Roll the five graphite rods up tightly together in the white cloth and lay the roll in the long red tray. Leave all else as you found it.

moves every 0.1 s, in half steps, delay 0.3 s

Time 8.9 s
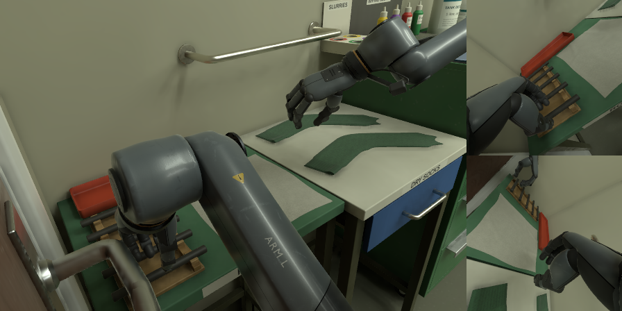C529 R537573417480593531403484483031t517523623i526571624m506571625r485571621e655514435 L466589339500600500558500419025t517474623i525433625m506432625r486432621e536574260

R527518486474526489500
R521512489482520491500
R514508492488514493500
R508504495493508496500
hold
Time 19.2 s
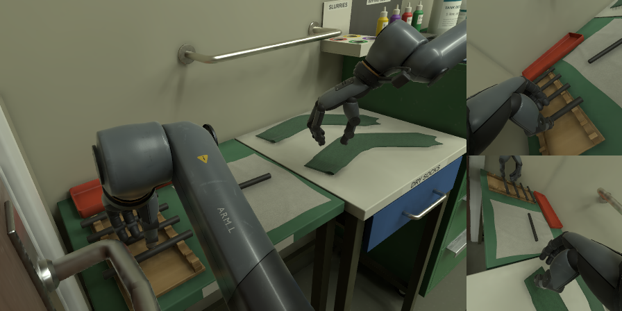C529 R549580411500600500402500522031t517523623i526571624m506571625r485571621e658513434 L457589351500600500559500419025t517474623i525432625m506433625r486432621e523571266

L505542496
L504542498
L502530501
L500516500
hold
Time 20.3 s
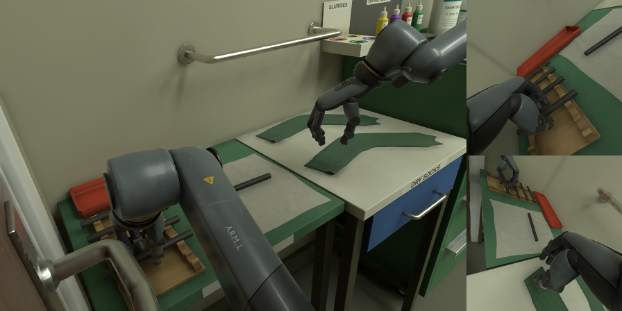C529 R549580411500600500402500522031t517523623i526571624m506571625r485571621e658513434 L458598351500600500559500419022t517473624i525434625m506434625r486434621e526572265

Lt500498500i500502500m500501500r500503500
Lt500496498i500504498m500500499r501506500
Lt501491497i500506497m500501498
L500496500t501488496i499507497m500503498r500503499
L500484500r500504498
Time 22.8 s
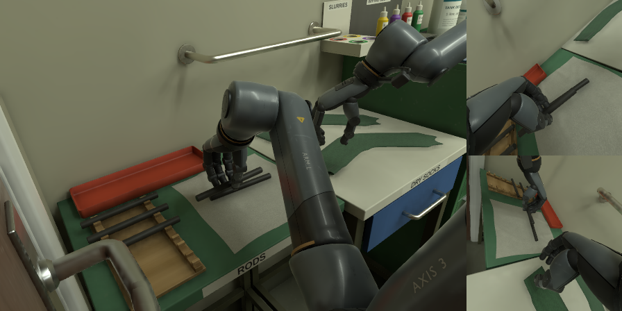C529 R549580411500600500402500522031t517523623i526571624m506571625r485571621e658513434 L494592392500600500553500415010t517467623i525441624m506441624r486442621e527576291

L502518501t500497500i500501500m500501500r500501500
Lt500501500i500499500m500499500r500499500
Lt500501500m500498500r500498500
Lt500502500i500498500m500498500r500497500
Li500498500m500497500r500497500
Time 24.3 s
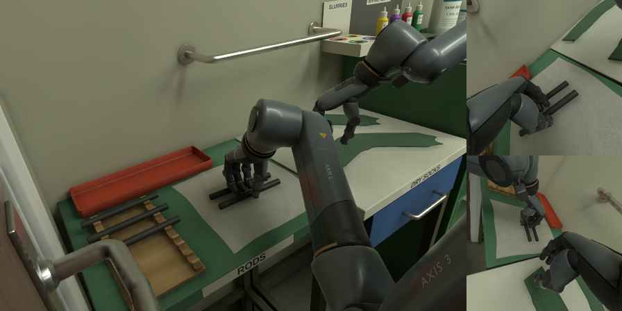C529 R549580411500600500402500522031t517523623i526571624m506571625r485571621e658513434 L502598397500600501553500415018t517470623i525436625m506436624r486435621e531577292

L426488448
L425500447498498499500
L424500449
L420500446500496500500m500499500
L417500444500494500500
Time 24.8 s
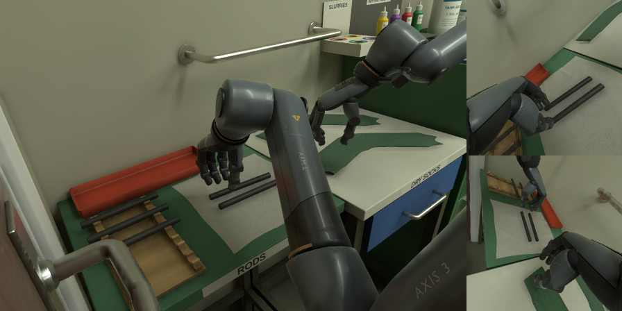C529 R549580411500600500402500522031t517523623i526571624m506571625r485571621e658513434 L488589387500600501553500415024t517474623i525433625m506433624r486432621e526575288

L415502443500494500500
L413500442500494500500
L412500441499494502500
L417500444499494502500
L446500465
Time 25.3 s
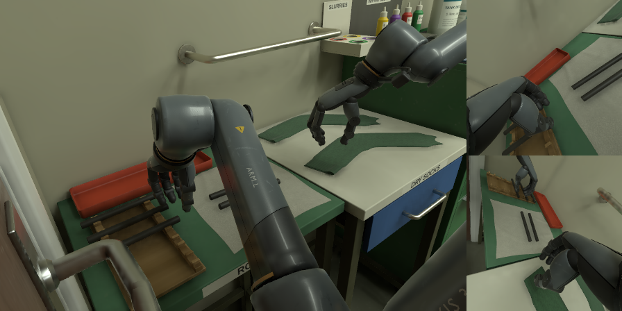C529 R549580411500600500402500522031t517523623i526571624m506571625r485571621e658513434 L464589371500600500556500417025t517474623i525433625m506432624r486432621e519571278

L480498487500498500500
hold
hold
hold
hold
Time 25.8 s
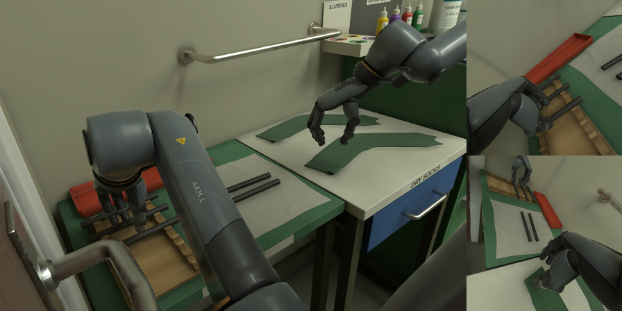C529 R549580411500600500402500522031t517523623i526571624m506571625r485571621e658513434 L450589361500600500559500419025t517474623i525433625m506432624r486432621e516569275

L503524499
L504544498500498500500
L504544498
L501528498
L500516500
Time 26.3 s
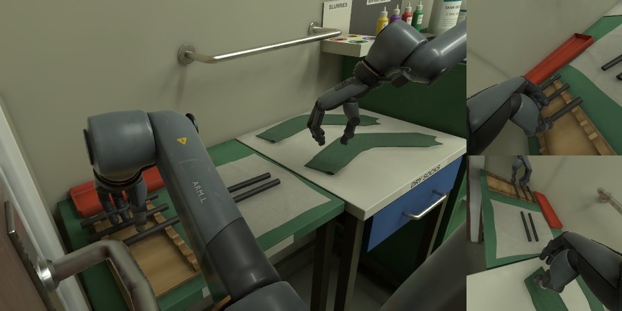C529 R549580411500600500402500522031t517523623i526571624m506571625r485571621e658513434 L450592361500600500559500420025t517474623i525433625m506432624r486432621e518570275

hold
hold
Lt500498500i500502500m500502500r500503500
Lt500496500i500504500m500507500r500505500
Lt500496500i500504500r500506500
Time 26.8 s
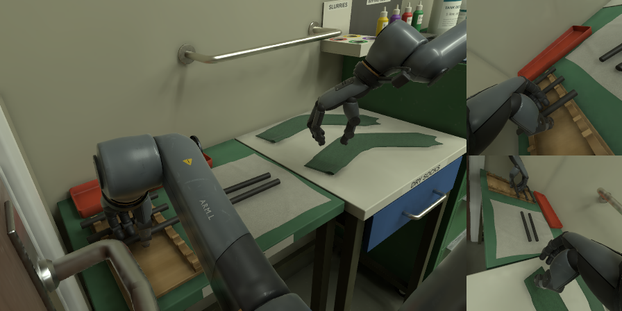C529 R549580411500600500402500522031t517523623i526571624m506571625r485571621e658513434 L450598361500600500560500420025t517474623i525433625m506432624r486432621e519571275

Lt500496500i500505500r501506500
Lt500497500i500505500m500504500
Lt500497500
Lt500499500m500499500
Lt500496499i500502499m500500499r500505500
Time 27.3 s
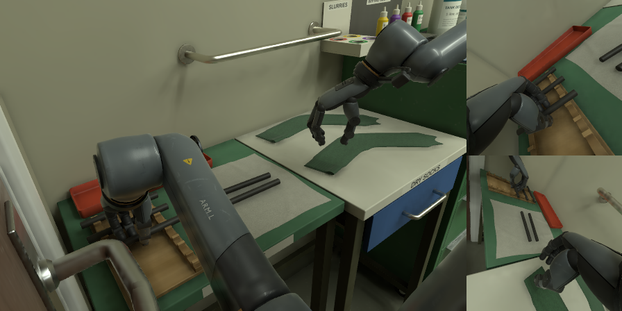C529 R549580411500600500402500522031t517523623i526571624m506571625r485571621e658513434 L450598361500600500560500420013t517469623i525439625m506439624r486440621e519571275

Lt501491497i500504498m500502499
Lt501488496i500506498m500503499r500503499
L501498498r500505498
L501484498t501489497i499506498
L500470500m500503499r500504499
L499462502
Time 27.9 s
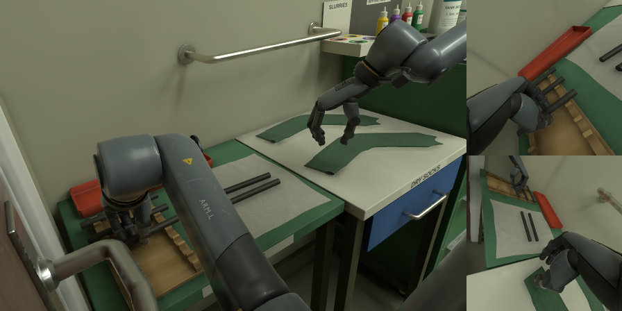C529 R549580411500600500402500522031t517523623i526571624m506571625r485571621e658513434 L450597361500600500560500420010t517467623i525441624m506440624r486442622e519571275

L500464500
L500476500
hold
hold
hold
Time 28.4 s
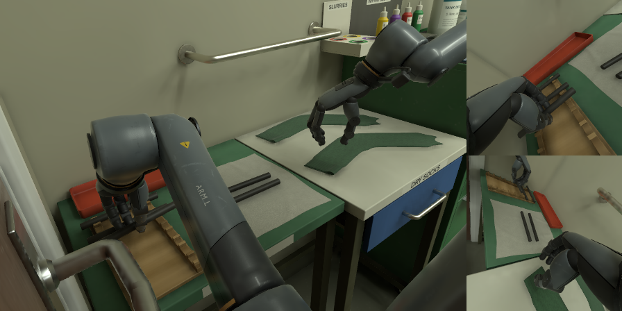C529 R549580411500600500402500522031t517523623i526571624m506571625r485571621e658513434 L450590361500600500560500420010t517467623i525441624m506441624r487443621e517570275

L540498515500504500500
L580498530500508500500
L596498535500508500500
L595498537500508500500
L589500538500508500500
L586500539500506500500
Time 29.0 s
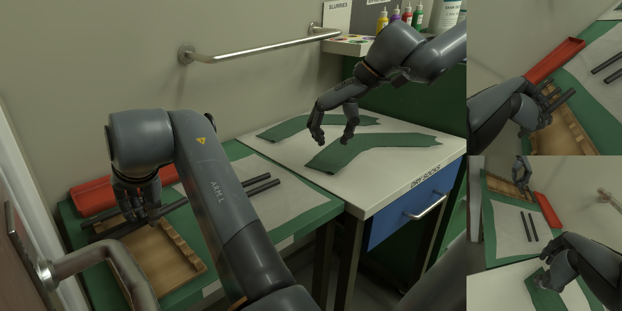C529 R549580411500600500402500522031t517523623i526571624m506571625r485571621e658513434 L458589364500600500558500418010t517467623i525441624m506441624r487443621e519571275

L585498541500504500500
L584498542500504500500
L583502544
L582506546
L581522547
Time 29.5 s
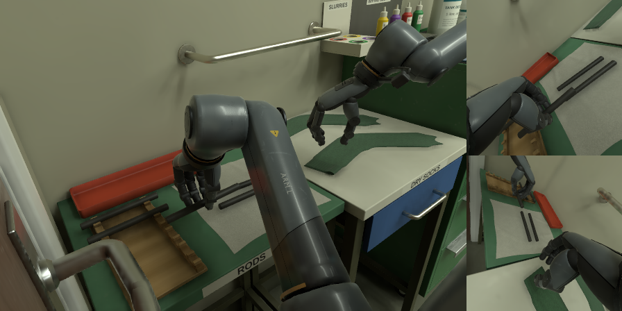C529 R549580411500600500402500522031t517523623i526571624m506571625r485571621e658513434 L484589376499600500553500415010t517467623i525441624m506441624r487443621e527576279

L575536546
L550544533
L525542517
L504530512
L492516514
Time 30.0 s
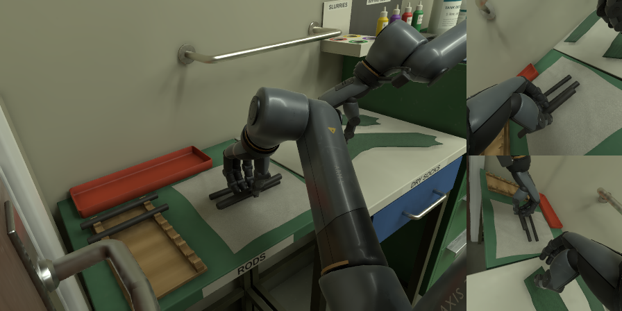C529 R549580411500600500402500522031t517523623i526571624m506571625r485571621e658513434 L504594387500600500552500415010t517467623i525441624m506441624r487443621e533578285

L487506518
L487502518
L491500515
L491500511
L494502506
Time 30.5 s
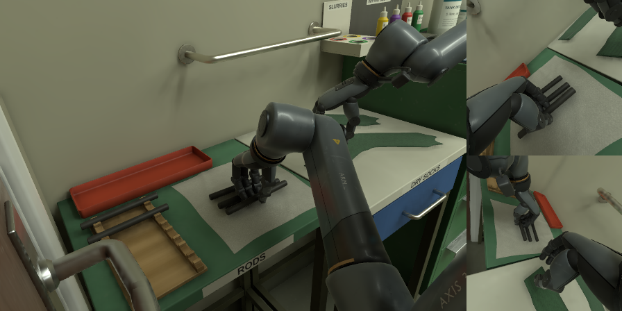C529 R549580411500600500402500522031t517523623i526571624m506571625r485571621e658513434 L505601392500600500552500415010t517467623i525441624m506441624r487443621e534578287

L496502502t500492498i500505499m500501500
L499502502t500497500i500502500r500501500
Lt500501500i500499500m500499500r500499500
Lm500498500r500498500
Lt500501499i500498499m500497500r500497500
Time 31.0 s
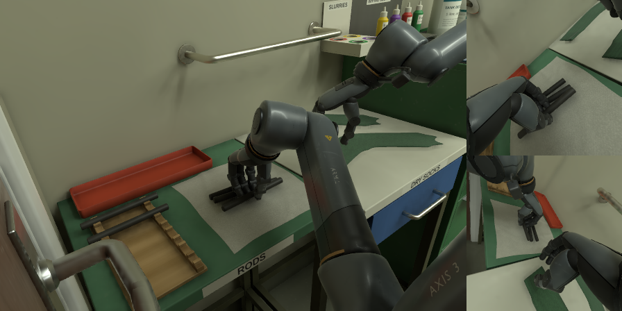C529 R549580411500600500402500522031t517523623i526571624m506571625r485571621e658513434 L504601395500600500552500415010t517467623i525441624m506441624r487444621e533578290

Lt500502500i500497500m500496501r500497500
Lt500502500m500496500
hold
hold
Lm500498501
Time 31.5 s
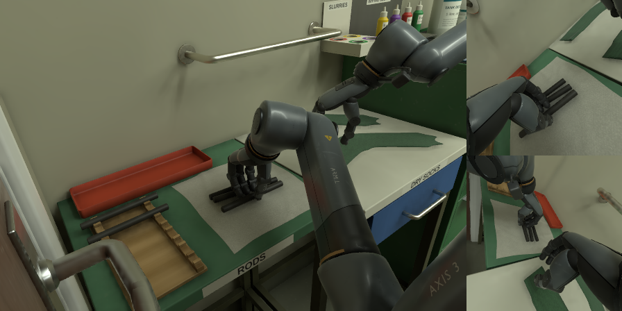C529 R549580411500600500402500522031t517523623i526571624m506571625r485571621e658513434 L503601395500600500552500415015t517470623i525438624m506439623r486440621e533578290

hold
hold
Lm500498501
hold
hold
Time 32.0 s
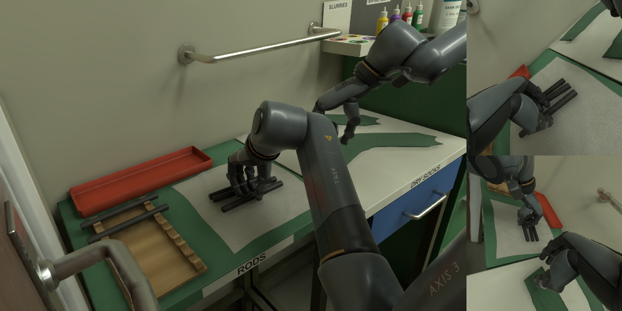C529 R549580411500600500402500522031t517523623i526571624m506571625r485571621e658513434 L503601395500600500552500415017t517470623i525437624m506437623r486440621e533578290

hold
Lm500499501
L500492500
L498472499
L485452491t500503500i500497500m500497500r500495500
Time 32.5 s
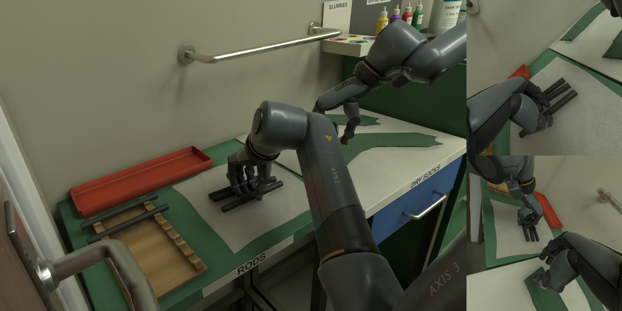C529 R549580411500600500402500522031t517523623i526571624m506571625r485571621e658513434 L503601395500600500552500415017t517470623i525437624m506437624r486440621e533578290

L453444469i500496500r499492500
L426452452t500503500
L418474450m500499500
L415494455i500499500m500499500
L412502460500498500500
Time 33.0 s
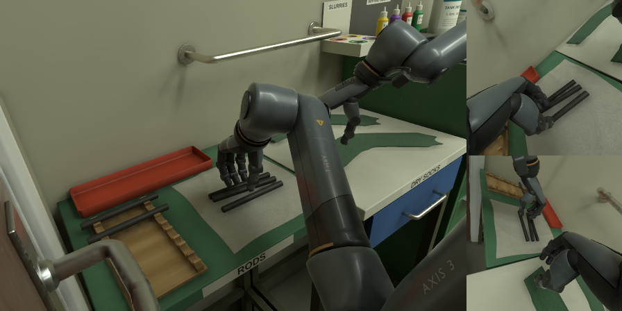C529 R549580411500600500402500522031t517523623i526571624m506571625r485571621e658513434 L495590389500600500552500415023t517473623i525434624m506433624r486433621e528576288

L411500465500496500500
L408500467500494500500
L402500468500494500500
L399500473500494500500
L396500479500492500500
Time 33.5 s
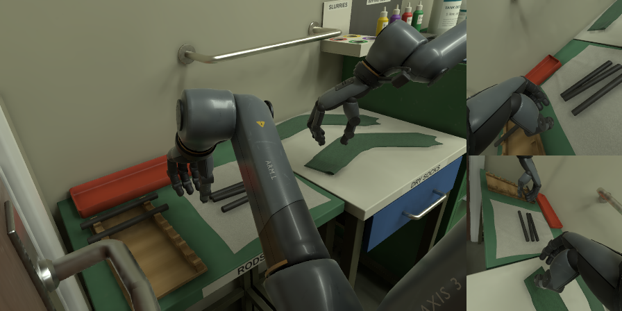C529 R549580411500600500402500522031t517523623i526571624m506571625r485571621e658513434 L471589378500600500554500416025t517474623i525433624m506433624r486432622e521573283

L394500482499492502500
L408500486499494502500
L449500492502496501500
hold
L503500499
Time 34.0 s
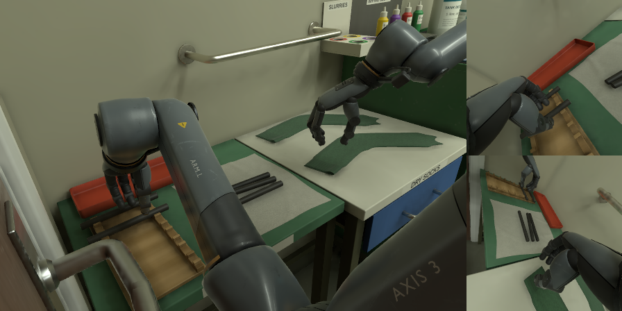C529 R549580411500600500402500522031t517523623i526571624m506571625r485571621e658513434 L446589373500600499559499419025t517474623i525433624m506433624r486432622e513568285

L503498499499500502500
L502508501
L501530498500498500500
L502544497
L504538498500498500500
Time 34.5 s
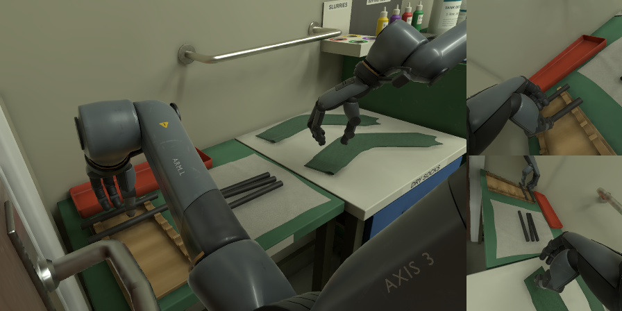C529 R549580411500600500402500522031t517523623i526571624m506571625r485571621e658513434 L442589372500600500560500420025t517474623i525433624m506433624r486432622e510566286

L503524499
L500512500
hold
hold
Lt500497500i500504500m500504500r501506499
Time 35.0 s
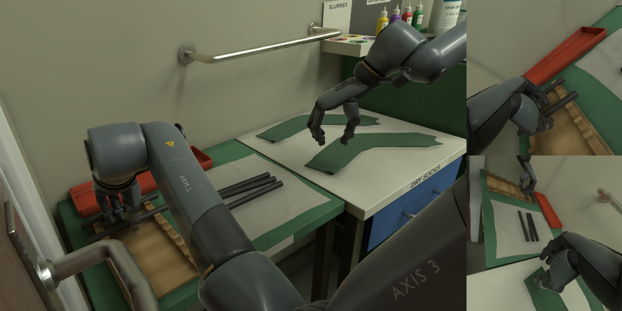C529 R549580411500600500402500522031t517523623i526571624m506571625r485571621e658513434 L443597372500600500561500421025t517474623i525433624m506433624r486432622e513568285

Lt500496500m500505500
Li500504500m500505500r501506500
Lt500497500i500504500m500505500r500505500
Lt500497500i500504500m500504500
Li500504500m500503500
Lt500502500i500501500m500501500
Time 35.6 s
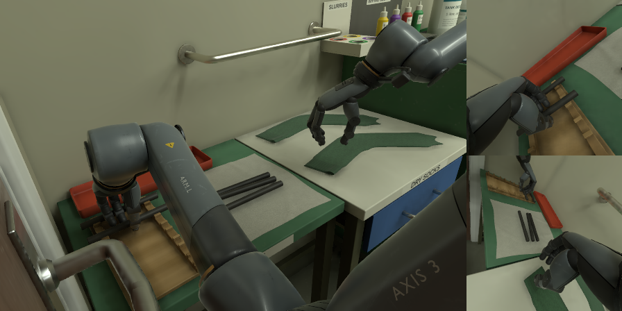C529 R549580411500600500402500522031t517523623i526571624m506571625r485571621e658513434 L443598372500600500561500421017t517470623i525437625m506438624r486438621e513568285

Lt500497499i500501499r500504500
Lt500491498i500504499m500502499
Lt501488497i500506498m500503498
L501494498r500503499
L500480500t501488497i500506498m500504499r500504498
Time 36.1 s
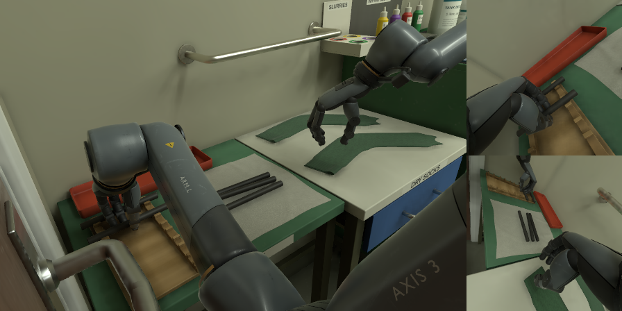C529 R549580411500600500402500522031t517523623i526571624m506571625r485571621e658513434 L443597372500600500561500421012t517469623i525440624m506440625r486442621e513568285

L500466500
L500460500r500503499
L500468500r500501500
L500482500
hold
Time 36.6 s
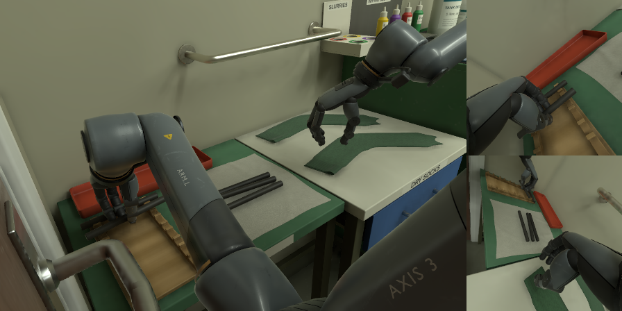C529 R549580411500600500402500522031t517523623i526571624m506571625r485571621e658513434 L443592371500600500561500421010t517467623i525441624m506442624r487444621e511567285

hold
L549500497
L595498495
L615498496
L610496500500498500500
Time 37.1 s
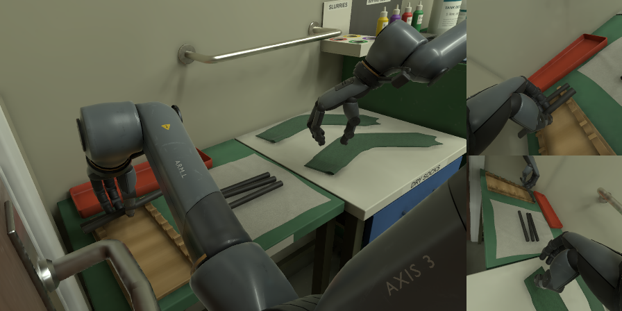C529 R549580411500600500402500522031t517523623i526571624m506571625r485571621e658513434 L443589371500600500561500421010t517467623i525441624m506442625r487444621e511566286

L605500508
L602500513
L599500518
L594498522
L590498529
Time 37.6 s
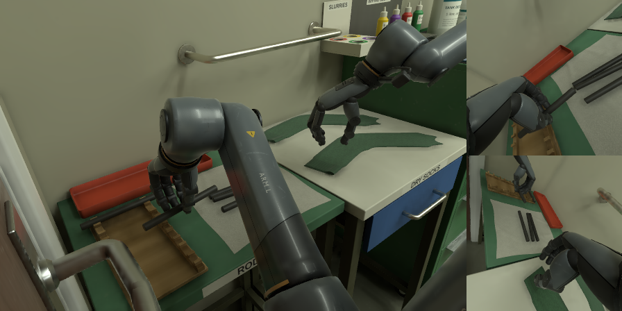C529 R549580411500600500402500522031t517523623i526571624m506571625r485571621e658513434 L472589372500600500561501421010t517467623i525441624m506442625r487444621e524574279

L587502534
L588518544
L585532549
L564542541
L536544525
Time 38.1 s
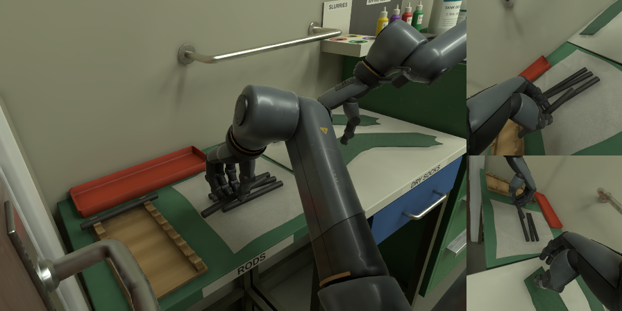C529 R549580411500600500402500522031t517523623i526571624m506571625r485571621e658513434 L499591381500600500562500421010t517467623i525441624m506442625r487444621e534579282

L512536515
L496522514
L487510518
L485502521
L487500518
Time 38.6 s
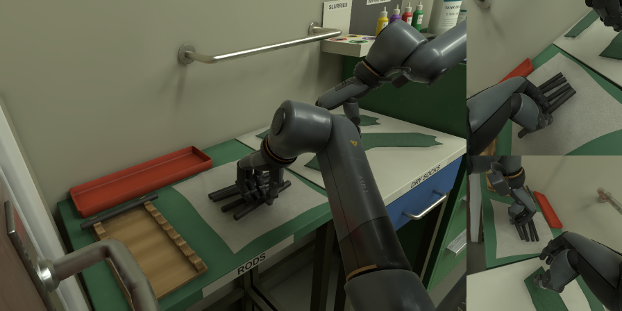C529 R549580411500600500402500522031t517523623i526571624m506571625r485571621e658513434 L508600388500600500561500421010t517467623i525441624m506442625r487444621e538580285

L489500514
L493502507500504500500
L499502502500510500500
L501502498500516500500
L502502497500520500500t501492497i500505498m500502499r500502499
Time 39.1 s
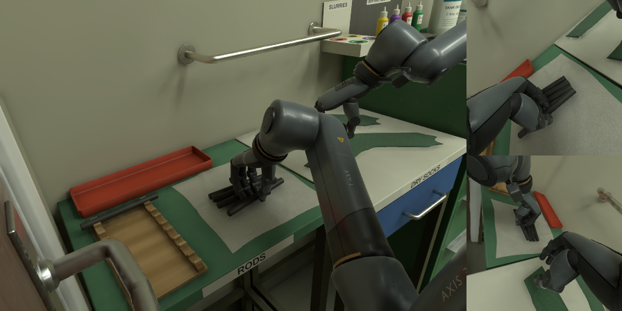C529 R549580411500600500402500522031t517523623i526571624m506571625r485571621e658513434 L505601393500600500561500421010t517467623i525441624m506442624r487444621e536579289

L502502497500514500500t500497500i500502500m500501500r500501500
Lt500501500i500499500m500499500r500499500
Lt500501500i500499500m500498500r500498500
Lt500501500i500498500m500497500r500497500
Lt500502500i500497500m500497500r500497500
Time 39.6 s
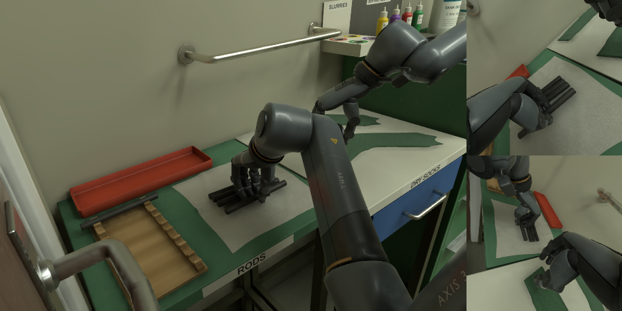C529 R549580411500600500402500522031t517523623i526571624m506571625r485571621e658513434 L505601392500600500551500414011t517468624i525441624m506442625r487444621e534578287

Li500497500m500496500r500497500
hold
Lm500496501
hold
hold
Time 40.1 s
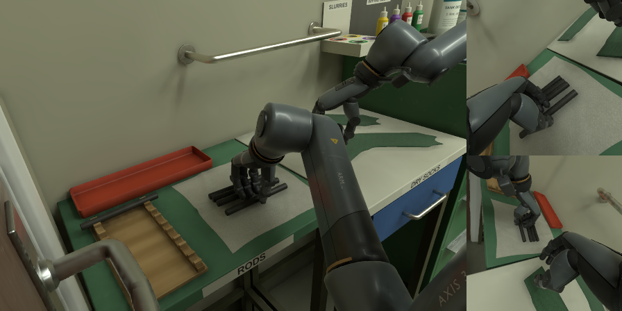C529 R549580411500600500402500522031t517523623i526571624m506571625r485571621e658513434 L505601392500600500551500414017t517471624i525437624m506438624r486439621e534578287

hold
L498480499
L491456495t500502500i500498500m500496501r500497500e482492506
L464442478t500503500i500496500m500496500r499493500
L436446459
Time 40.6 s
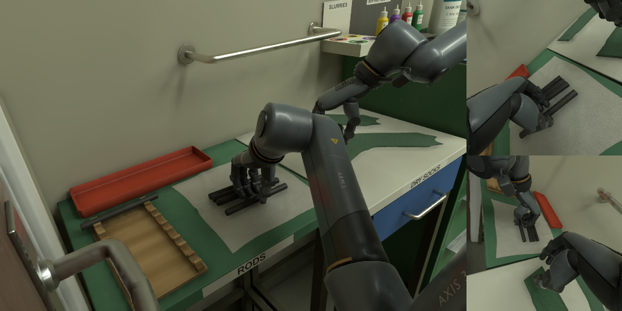C529 R549580411500600500402500522031t517523623i526571624m506571625r485571621e658513434 L505601392500600500551500414018t517471624i525437624m506436625r486439621e534578287

L422468455m500499499
L421488461
L418500469500498500500
L414502476500496500500
L410500482500496500500
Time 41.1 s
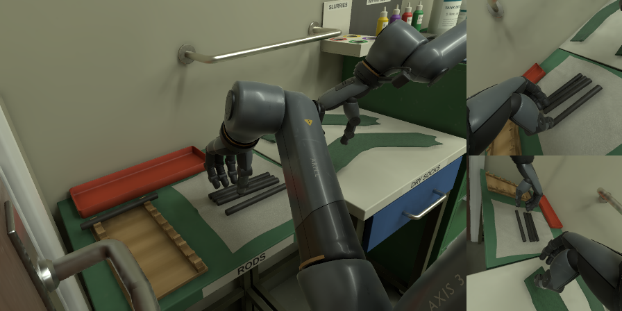C529 R549580411500600500402500522031t517523623i526571624m506571625r485571621e658513434 L490589383500600500551500414025t517474624i525433624m506432624r486432621e526575283

L408500486500496500500
L406500492500494500500
L402500499500492500500
L398500506499492502500
L395500511501492503500
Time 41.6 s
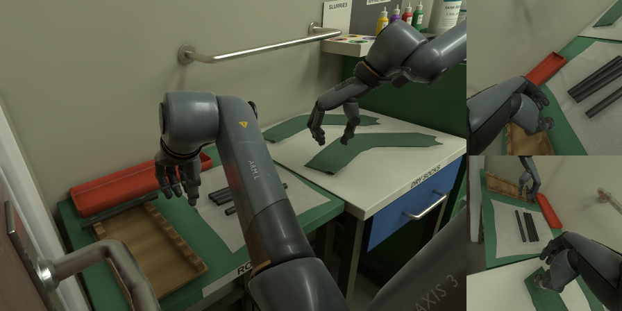C529 R549580411500600500402500522031t517523623i526571624m506571625r485571621e658513434 L468589378500600500553500415025t517474624i525433624m506432624r486432621e520572283

L392500516502492501500
L397500519500492500500
L435500514499494502500
hold
hold
